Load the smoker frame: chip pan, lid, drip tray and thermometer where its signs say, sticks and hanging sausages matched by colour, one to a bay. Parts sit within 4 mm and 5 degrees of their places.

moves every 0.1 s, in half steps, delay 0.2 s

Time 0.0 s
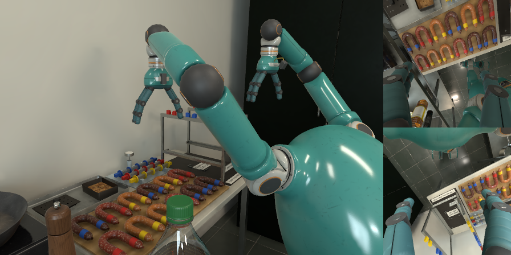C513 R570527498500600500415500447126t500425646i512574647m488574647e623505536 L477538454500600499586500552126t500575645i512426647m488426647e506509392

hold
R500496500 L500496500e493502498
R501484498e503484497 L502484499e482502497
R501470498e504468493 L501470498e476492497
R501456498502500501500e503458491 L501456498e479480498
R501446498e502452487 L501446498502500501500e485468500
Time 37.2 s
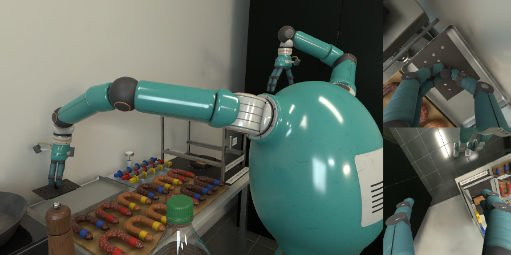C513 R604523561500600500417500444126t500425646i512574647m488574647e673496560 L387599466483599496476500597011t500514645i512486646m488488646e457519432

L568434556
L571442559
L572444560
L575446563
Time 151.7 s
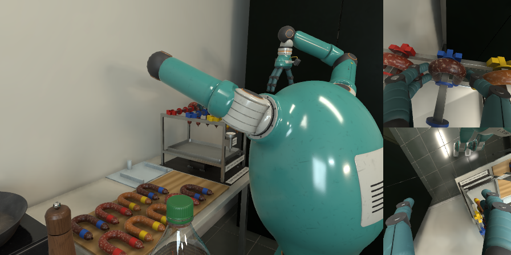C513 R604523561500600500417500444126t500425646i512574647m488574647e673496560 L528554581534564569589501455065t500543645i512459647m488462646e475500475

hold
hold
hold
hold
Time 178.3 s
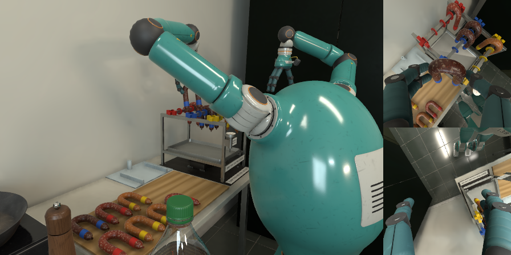C513 R604523561500600500417500444126t500425646i512574647m488574647e673496560 L502523533506587549600491502065t500543645i512459647m488462646e472481435

L520496552519532504500
L521504553519532504500
L521510556519532504500e494518533
L520516555519532504500e494520533
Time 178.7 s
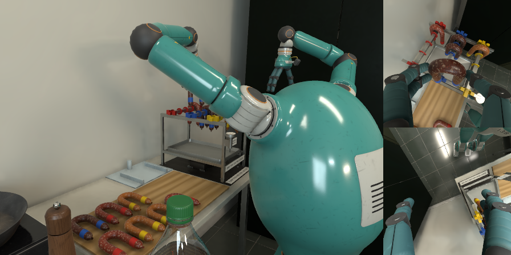C513 R604523561500600500417500444126t500425646i512574647m488574647e673496560 L507521544518579558597495477065t500543645i512459647m488462646e470484440

L521518553519532504500e493526537
L518518545517526502500e494524533
L511514532513518501500
L506506517507510501500
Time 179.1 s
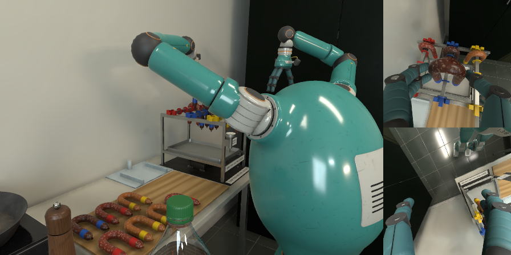C513 R604523561500600500417500444126t500425646i512574647m488574647e673496560 L512524556531571563589502454065t500543645i512459647m488462646e469488448

hold
hold
hold
hold
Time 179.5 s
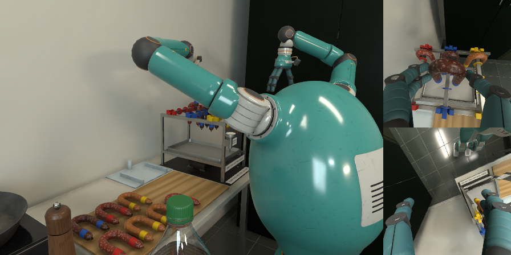C513 R604523561500600500417500444126t500425646i512574647m488574647e673496560 L513525559534569564586505449065t500543645i512459647m488462646e469491452

hold
L500508500503496497500m500511500
L500518500504494493500
L500538500504492493500
L500556500504492493500
L500572500
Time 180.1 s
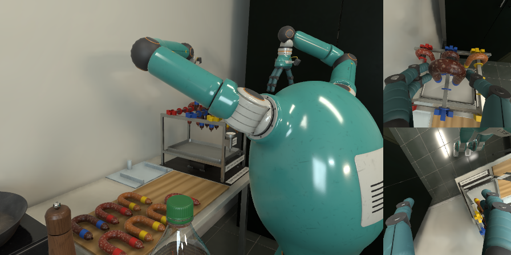C513 R604523561500600500417500444126t500425646i512574647m488574647e673496560 L513527560534567566587504451065t500543645i512459647m488462647e468492451

L500580500e492522506
L500578500e496516510
L500568500
L500554500
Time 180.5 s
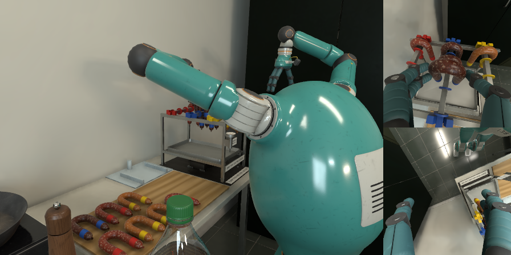C513 R604523561500600500417500444126t500425646i512574647m488574647e673496560 L513542560534565568589502455065t500543645i512459647m488462647e466496451

L501536499
L500520500
L500510500
hold
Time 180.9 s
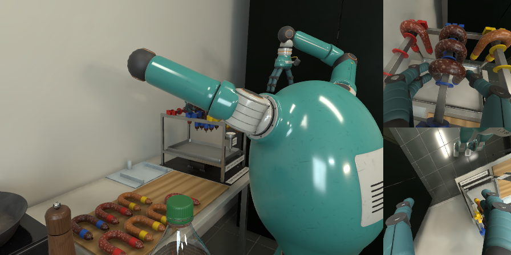C513 R604523561500600500417500444126t500425646i512574647m488574647e673495560 L513554560534564568589501455065t500543645i512459647m488462647e465499453

L499504499
hold
L500504500
hold
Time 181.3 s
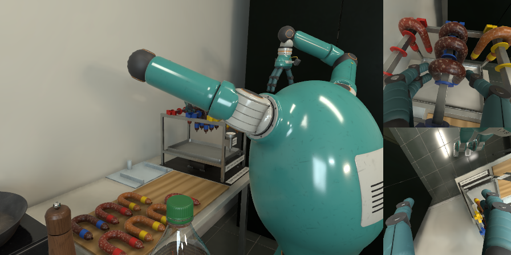C513 R604523561500600500417500444126t500425646i512574647m488574647e673495559 L513555560534564569589502454065t500542645i512459647m488462647e465500453

hold
hold
Lt500491499i500508499m500506499
Lt500501500i500501500m500501500
Lt500502500i500499500m500499500
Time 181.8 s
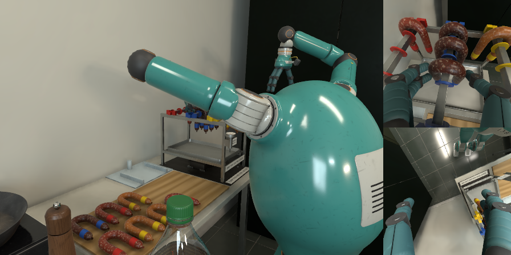C513 R604523561500600500417500444126t500425646i512574647m488574647e673495559 L513555560534564569589502455065t500542645i512459647m488462647e465500453

Lt500502500i500497500m500497500
Lt500503500i500497500m500496500
Lt500506500i500493500m500490500
Lt500506500i500494500m500491500
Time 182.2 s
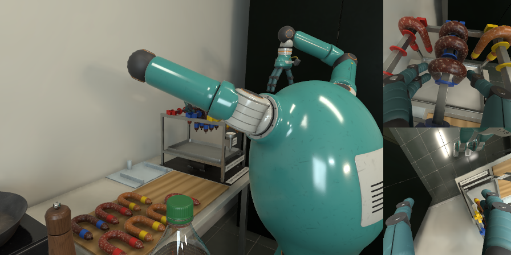C513 R604523561500600500417500444126t500425646i512574647m488574647e673495559 L513555560534564569589502455071t500546645i512456647m488460647e465500453

Lt500503501i500496500m500494500
Lt500500501i500499500
Lt500499500i500501500
Lt500499500
hold
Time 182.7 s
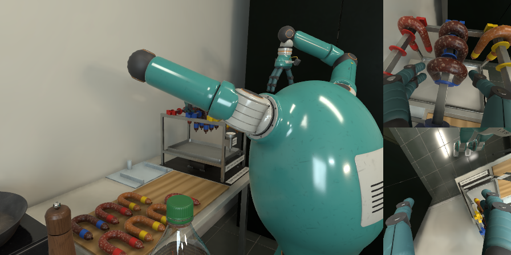C513 R604523561500600500417500444126t500425646i512574647m488574647e673495559 L513555560534565568589501455082t500550646i512451647m488451647e465500453

hold
L497492494
L494482489
L488464478
L479450467
L463448454
L443456446
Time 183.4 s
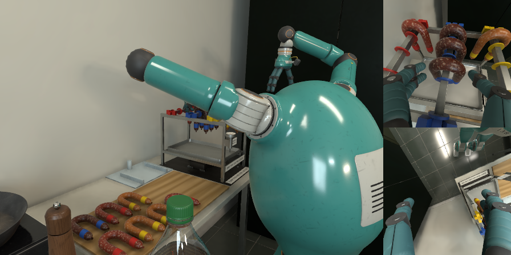C513 R604523561500600500417500444126t500425646i512574647m488574647e673495559 L512551557534564569589502455082t500550646i512451647m488451647e464499449

L427478437
L423500436499498499500e489516421
L435516444489492498500e498508441
L449522452477484495500e503498465
